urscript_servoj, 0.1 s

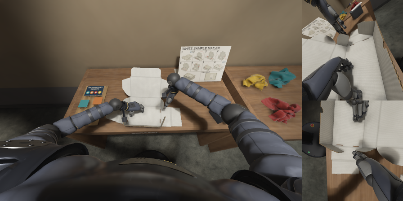R joints 55 17 -72 78 55 -101 -6, 469 -122 117, -36 -67 -65, 31 57 -76, 30, tips 56 104 74, 26 143 97, 6 155 100, -18 145 97, -40 122 87. L joints 18 46 -51 99 56 -41 -22, 430 164 17, 1 0 -100, -55 84 -1, 73, tips 15 -3 124, 21 -91 125, 4 -91 125, -12 -91 122, -28 -92 108. Torso joints 822. Base. Head 8 57. Camera 114 9 721, 54 8 -84, 14 -99 0
servoj([0.9582, 0.2971, -1.2643, 1.3527, 0.9590, -1.7592, -0.1011]) # right
rq_move(174) # right
set_thumb([0.056, 0.104, 0.074]) # right
set_index([0.026, 0.143, 0.097]) # right
set_middle([0.006, 0.155, 0.100]) # right
set_ring([-0.018, 0.145, 0.097]) # right
set_little([-0.040, 0.122, 0.087]) # right
servoj([0.3108, 0.7943, -0.8975, 1.7285, 0.9709, -0.7141, -0.3763]) # left
rq_move(62) # left
set_thumb([0.015, -0.003, 0.124]) # left
set_index([0.021, -0.091, 0.125]) # left
set_middle([0.004, -0.091, 0.125]) # left
set_ring([-0.012, -0.091, 0.122]) # left
set_little([-0.028, -0.092, 0.108]) # left
set_torso([0.822])
set_base([0.000, 0.000, 0.0000])
set_head([0.1407, 1.0005])

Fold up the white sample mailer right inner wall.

servoj([0.9666, 0.4214, -1.2802, 1.4433, 0.9720, -1.7445, -0.2666]) # right
rq_move(177) # right
set_middle([0.005, 0.156, 0.099]) # right
set_ring([-0.017, 0.145, 0.098]) # right
set_little([-0.040, 0.124, 0.084]) # right
servoj([0.3164, 0.7753, -0.9146, 1.6788, 0.9844, -0.7190, -0.4009]) # left
rq_move(40) # left
set_thumb([0.014, -0.003, 0.124]) # left
set_middle([0.003, -0.105, 0.127]) # left
set_torso([0.821])
set_base([0.000, 0.000, -0.0005])
